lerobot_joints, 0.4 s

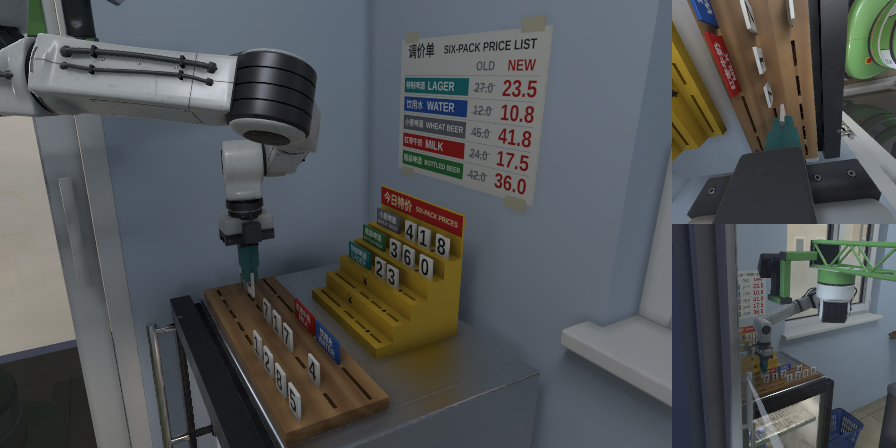R joints 35 87 -114 112 -103 69 -13, 677 122 113, 0 0 -100, -100 -6 0, 4. Torso joints 577. Base. Camera 490 -752 492, 37 88 -30, 92 -40 -1
{"j1.pos": 35.0, "j2.pos": 86.8, "j3.pos": -114.0, "j4.pos": 112.2, "j5.pos": -102.7, "j6.pos": 69.1, "j7.pos": -13.4, "grip.pos": 4, "t1.pos": 577.1, "forward.pos": 0.0, "left.pos": 0.0, "turn_left.pos": 0.0}

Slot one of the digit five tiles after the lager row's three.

{"j1.pos": 41.0, "j2.pos": 90.7, "j3.pos": -111.0, "j4.pos": 101.6, "j5.pos": -93.6, "j6.pos": 69.2, "j7.pos": -32.5, "grip.pos": 0, "t1.pos": 577.1, "forward.pos": 0.1, "left.pos": 0.1, "turn_left.pos": 0.0}
